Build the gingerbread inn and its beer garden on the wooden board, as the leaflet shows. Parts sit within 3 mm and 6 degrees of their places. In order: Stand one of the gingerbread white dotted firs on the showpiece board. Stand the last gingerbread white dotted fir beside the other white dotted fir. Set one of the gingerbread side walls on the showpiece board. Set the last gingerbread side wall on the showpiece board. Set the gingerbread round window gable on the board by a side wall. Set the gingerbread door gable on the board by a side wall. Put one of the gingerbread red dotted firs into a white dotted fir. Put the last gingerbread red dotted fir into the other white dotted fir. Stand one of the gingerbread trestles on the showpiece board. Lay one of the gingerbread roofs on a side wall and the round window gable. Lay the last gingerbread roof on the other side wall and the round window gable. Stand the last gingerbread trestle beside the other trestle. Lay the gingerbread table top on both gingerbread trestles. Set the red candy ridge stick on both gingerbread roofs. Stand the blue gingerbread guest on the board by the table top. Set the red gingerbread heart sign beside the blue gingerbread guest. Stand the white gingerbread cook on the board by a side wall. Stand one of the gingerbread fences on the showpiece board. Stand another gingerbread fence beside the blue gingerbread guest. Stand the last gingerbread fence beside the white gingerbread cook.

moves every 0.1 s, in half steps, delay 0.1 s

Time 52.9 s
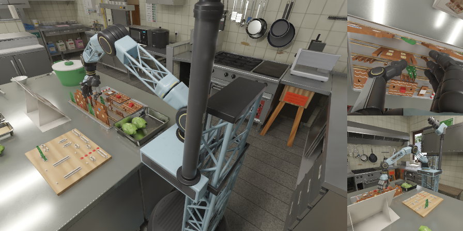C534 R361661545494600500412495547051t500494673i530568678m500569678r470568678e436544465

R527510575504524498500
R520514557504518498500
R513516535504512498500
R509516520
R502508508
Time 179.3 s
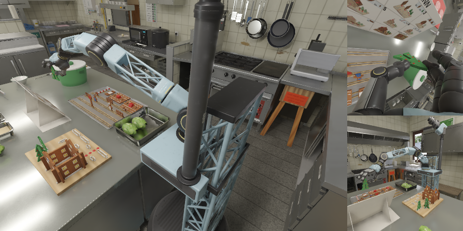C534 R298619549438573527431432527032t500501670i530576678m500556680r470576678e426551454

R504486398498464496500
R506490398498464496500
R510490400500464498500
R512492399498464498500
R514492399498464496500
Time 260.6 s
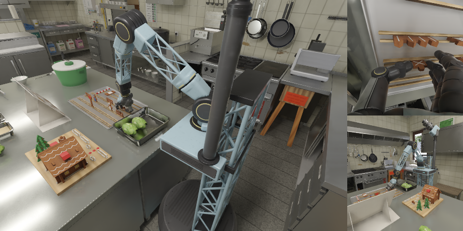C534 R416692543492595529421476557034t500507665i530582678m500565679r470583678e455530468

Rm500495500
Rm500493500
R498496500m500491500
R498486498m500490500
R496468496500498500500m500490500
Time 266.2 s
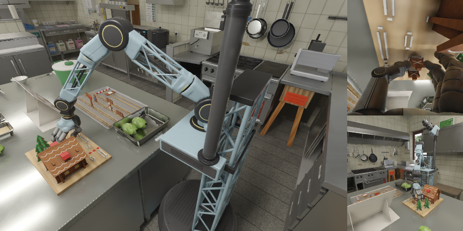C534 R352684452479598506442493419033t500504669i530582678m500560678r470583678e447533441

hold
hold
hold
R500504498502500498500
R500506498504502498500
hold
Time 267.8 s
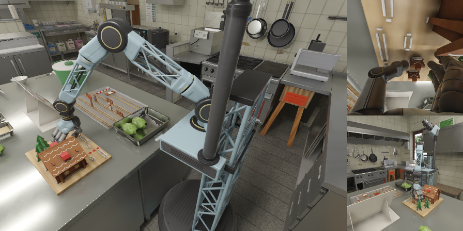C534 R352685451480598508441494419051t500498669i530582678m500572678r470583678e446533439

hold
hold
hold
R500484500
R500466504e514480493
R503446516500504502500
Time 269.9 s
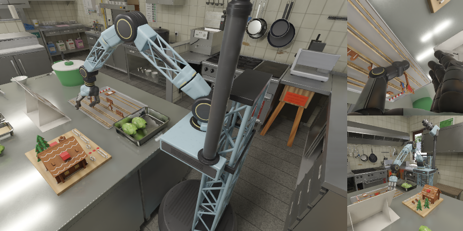C534 R359666524477597511404480479050t500500669i530582678m500573678r470583678e456530471

R514492608496530504500
R512494610496530504500
R512492606496530506500
R512492606496530506500
R514490608496528504500
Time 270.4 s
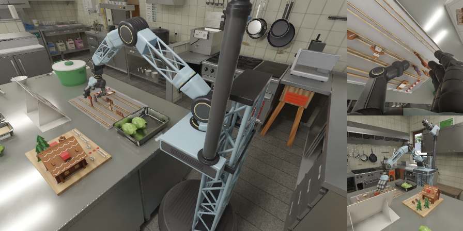C534 R362664554478596514403476507050t500500669i530582678m500573678r470583678e456537483

R514494608496528504500
R514496610496530504500
R514498608496530506500
R512504606496530506500
R514512608496530504500
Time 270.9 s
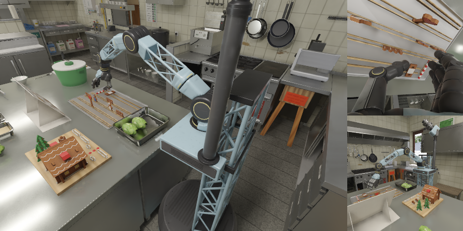C534 R366663583478596515410474535050t500500669i530582678m500573678r470583678e456550497

R514526604496528504500
R512542596496526504500
R511562572498520504500
R506580546500512504500
R501580522502506502500
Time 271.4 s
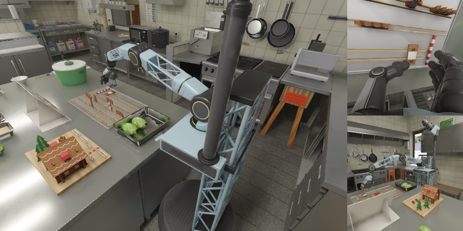C534 R369672609480597516423474558050t500500669i530582678m500573678r470583678e457575513

R500570508502502502500
R500550498
R500530496
R500514498
hold
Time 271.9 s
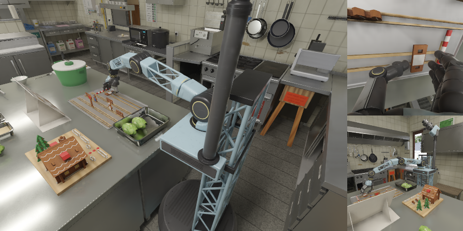C534 R369688612479596517424473559050t500500669i530582678m500573678r470583678e456586516

hold
hold
Rt500510492i500497502m500500501r500498502
Rm500497502
Ri500498502m500497502
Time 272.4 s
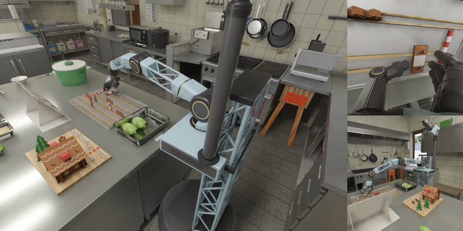C534 R369689612479596518424472559048t500501668i530582678m500573678r470582678e456586516

Rt500505497i500501501m500499502r500502501
Ri500502500m500501501r500503500
Ri500503499m500503500r500504499
Rt500501500i500504499m500504500r500505499
Rt500500501
Rt500499500i500502500m500503500r500504499
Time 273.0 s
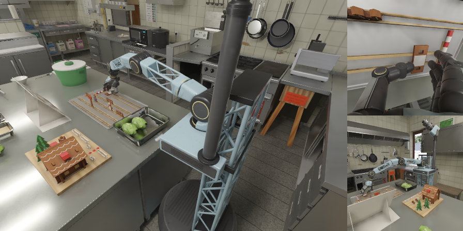C534 R369689612479596518424472559040t500510661i530583679m500573680r470586679e456586516

Ri500502500m500503500r500503499
Ri500502500m500503500
Ri500503500m500503500
Ri500503499m500503500
Rt500501500i500503499m500504500
Rm500504499
Rm500504499
Rt500500499m500504499
R500500500
R498508502m500503500
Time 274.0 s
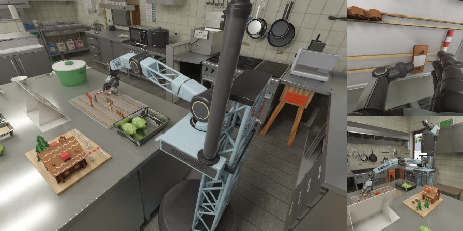C534 R369689612479596518424472559052t500510661i530590678m500585679r470590678e456586516

R496516502m500503499
R496526502m500503499
R496530502m500503499
R494522504498502500500
R492510506
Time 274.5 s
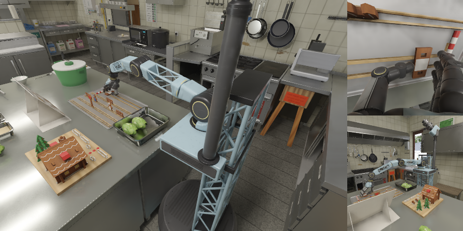C534 R368694613479596517424473560056t500510660i530590678m500590678r470591678e456592517

R496502504500500500500
hold
R500500500
hold
Ri500502498m500501498r500502498
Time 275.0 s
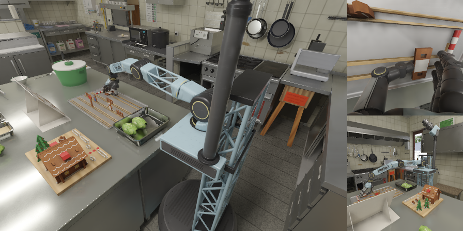C534 R367695613479596517425473560057t500510660i530590678m500591678r470591678e456597518

Ri500500499m500499499r500500499
Ri500499500m500498500
Ri500496501m500495502r500496501
Ri500496501m500495502r500496501
Rm500496501r500496501
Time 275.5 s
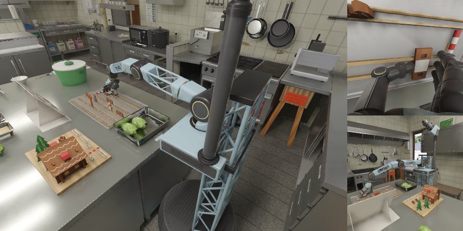C534 R367695613479596517425473560054t500510660i530589678m500588678r470589678e456597518

Ri500497501r500496501
Ri500497501m500498500
Ri500497500m500498500r500497500
Rm500497500r500497500
Ri500498500m500497500r500497500
Ri500496500m500497500r500496500
Rm500497500r500496500
Ri500496500m500496500r500496500
Rt500500501i500496500m500496500r500496500
Ri500496500m500496500r500496500
Ri500495500m500496500r500496500
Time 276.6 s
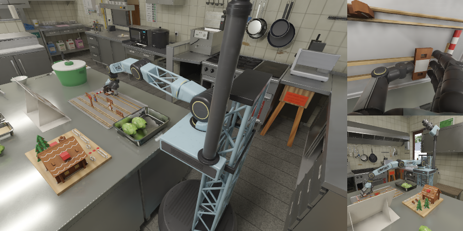C534 R367695613479596517425473560043t500510661i530577679m500576679r470576679e456597518

Ri500496500m500496500r500496500
Ri500496500m500496500r500496500
Ri500496500m500496500r500496500
Rt500499501i500496500m500496500r500495500
Rt500498503i500496500m500496500r500494500
Ri500495500m500496500r500493500
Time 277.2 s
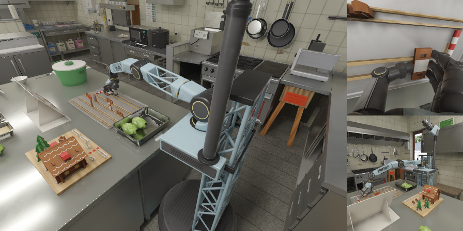C534 R367695613479596517425473560037t500509662i530570678m500570679r470570678e456597518

Rt500498503i500494500m500495500r500493500
R500496498t500498503i500493501m500495500r500492501
R500486500i500492501m500495500r500491501
R500470500i500491501m500494500r500490501
R500454500
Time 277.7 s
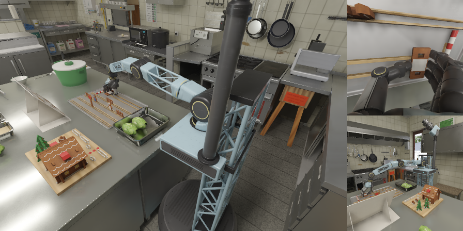C534 R367693613479596517425473560038t500505667i530566679m500566678r470565679e456595518

R500452500
R500466500
R500482500
hold
hold
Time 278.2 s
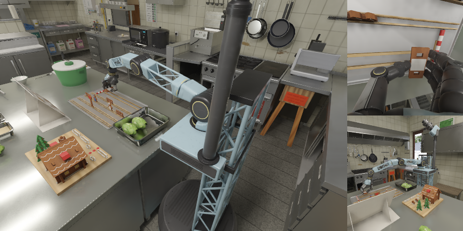C534 R367684613479596517425473560038t500503668i530564679m500564678r470563679e456589517

hold
R500482500
R500458498
R500432492500498500500e497454484
R495416480500494500500
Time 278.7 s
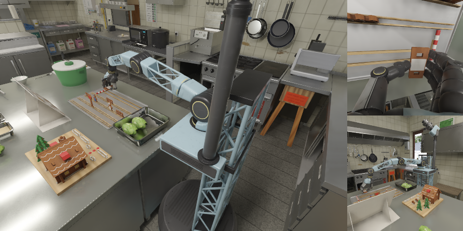C534 R367678613479596517425473560038t500503668i530564679m500564678r470563679e456586517

R488422450500486498500
R485442423500478498500
R480464405500472498500
R480478399500470498500
R480492397500470496500
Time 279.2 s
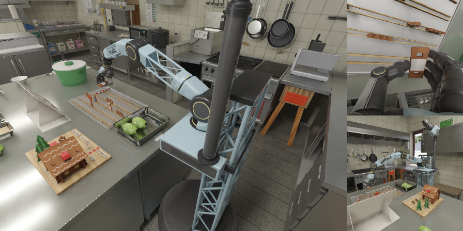C534 R363662595477596514415473544038t500503668i530564679m500564678r470563679e456563506

R482500397500472496500
R480506397498470498500
R482508399498470498500
R484510397498470496500
R482510395500470498500
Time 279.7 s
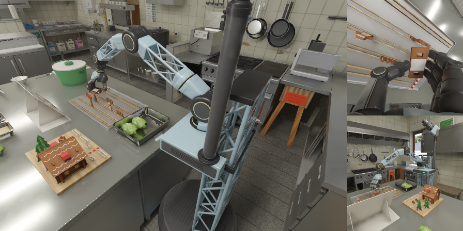C534 R358663567476597507405475519038t500503668i530564679m500564678r470563679e456548495

R484510397500470498500
R486510398500470498500e495476462
R486512396498470498500
R484512395498470498500
R486510396500470496500
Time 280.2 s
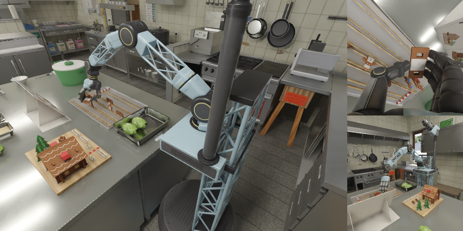C534 R354666538476597500403476491038t500503668i530564679m500564678r470563679e455540485

R486510396500470496500
R488510396500470498500
R488512396498470498500
R490510396498470498500
R488510394500470498500
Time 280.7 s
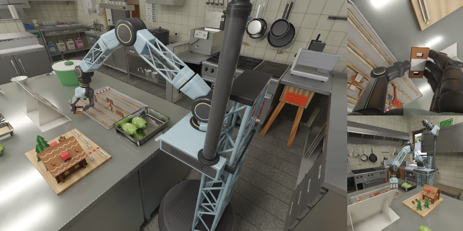C534 R351669509479598494410478463038t500503668i530564679m500564678r470563679e454536476

R490512394500470498500
R490512396500470498500
R492512396500470498500e487500465
R492510396500468498500e485502463
R492512398498470498500
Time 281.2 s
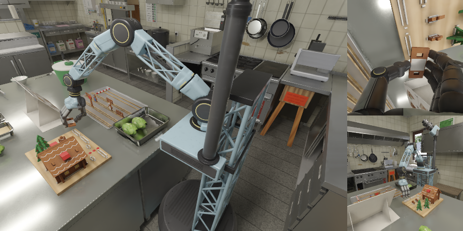C534 R349673480483598489424480439038t500503668i530564679m500564678r470563679e451535467

R492516404498472498500
R495520422500476498500
R496522438500482498500
R497522464500488500500
R499522486
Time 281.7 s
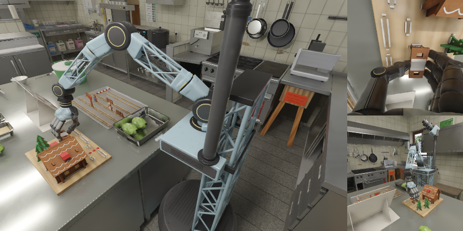C534 R347678458488598486439481423038t500503668i530564679m500564678r470563679e447538460

R502514498
hold
hold
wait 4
R498496498502500498500
R496494496504498494500
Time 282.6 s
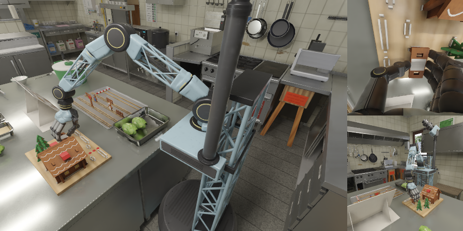C534 R347680457488598485440481422038t500503668i530564679m500564678r470563679e445539460

R494494494506498492500
R494496496506500494500
R498504496504500496500
R500512500
R500512500
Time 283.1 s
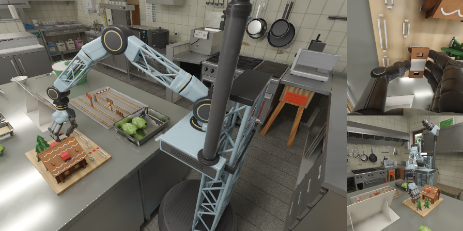C534 R346680456493599489439487421038t500503668i530564679m500564678r470563679e443541455

hold
hold
hold
hold
R500506500
R500512500
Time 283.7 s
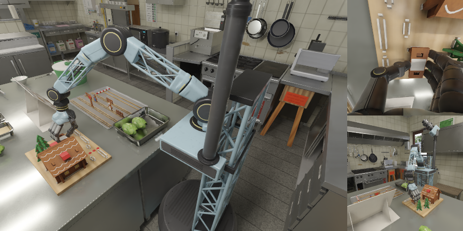C534 R346681456493599490439488421038t500503668i530564679m500564678r470563679e443542455

R500510500
hold
hold
hold
hold
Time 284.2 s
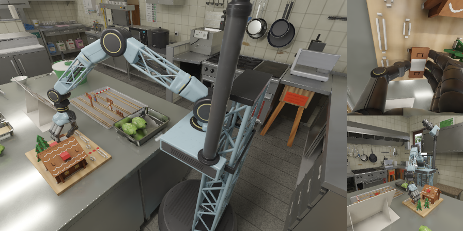C534 R346683456493599490440488421038t500503668i530564679m500564678r470563679e442543455

Rt500491505i500506500m500506500r500506500
Rt500486507i500509499m500509499r500509499
Rt500485507i500510498m500510498r500510498
Rt500492504i500508499m500506500r500508499
Rt500501500i500504500r500504500
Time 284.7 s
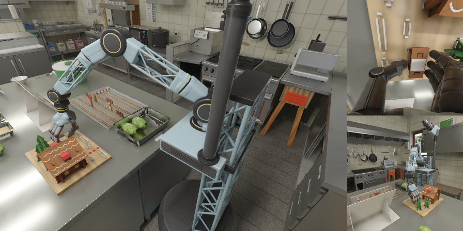C534 R346683456493599490440488421055t500493674i530571678m500571678r470570678e442543455

Rt500505498m500501501
Rt500505497
Ri500499500
hold
Rt500501499
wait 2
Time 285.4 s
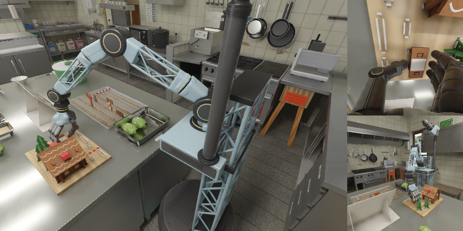C534 R346683456493599490439488421056t500495672i530574678m500575678r470574678e442543455

R502484500
R504468504
R523448517502510498500
R543440532502522496500
R558438544500532498500
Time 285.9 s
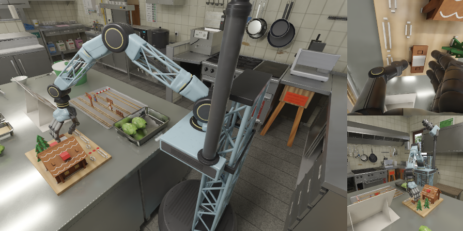C534 R349675459493599491435489425056t500496672i530574678m500575678r470574678e445538455

R566442551500536496500
R570446555500538496500e550440492
R570448553500538496500e550444490
R570448553502538494500e550448494
R572448555502538494500e550450496
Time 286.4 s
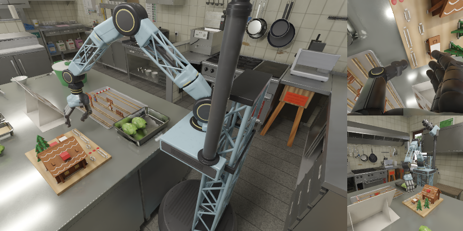C534 R367660473493599493413490451056t500496672i530574678m500575678r470574678e459521454

R572448555500538494500e552452494
R572448553500536494500
R572448553502536494500
R572448553502538494500
R572448553502538496500
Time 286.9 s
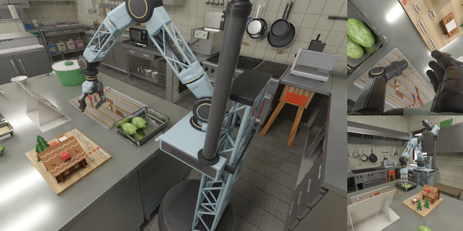C534 R387645488494600496401494485056t500496672i530574678m500575678r470574678e474508453

R572448553502538496500
R574448553500538494500
R574448553500536494500
R574448553502536494500
R574448551502538494500
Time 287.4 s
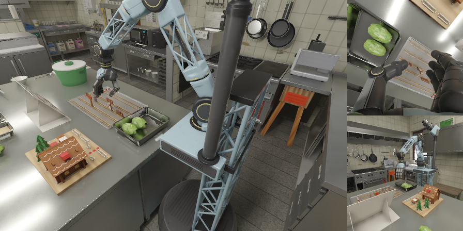C534 R407631503496600499402497521056t500496672i530574678m500575678r470574678e489498452

R572450549502536494500
R568454549502534496500
R560464542500530496500
R549476532500524496500
R531494523500516496500
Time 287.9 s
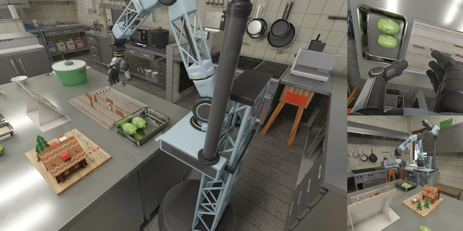C534 R425619515499600500414499550056t500496672i530574678m500575678r470574678e502492451

R519504513502510496500
R508506506
R502502500500500500500
R500500500
hold
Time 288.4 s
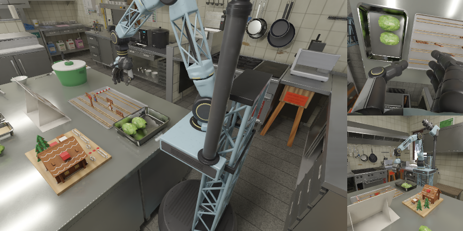C534 R429620518501600500417500556056t500496672i530574678m500575678r470574678e503492451

B499500499
B493500492
B483500479
R504498502 B470501465
B459502453
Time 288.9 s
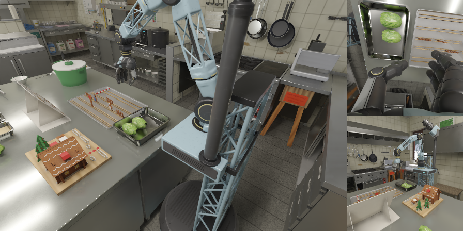C534 R437620520501600500419501559056t500496672i530574678m500575678r470574678e507492450

R504498500 B451502444
B446503438
R502500500 B444503434
B445503435
B448503440
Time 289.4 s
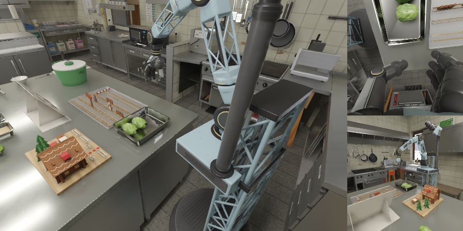C534 R483620527501600500435500576056t500496672i530574678m500575678r470574678e533492443

R498500498 B455502448
B465502460
B476501472
R496502502 B488501488
R494500498 B497500495
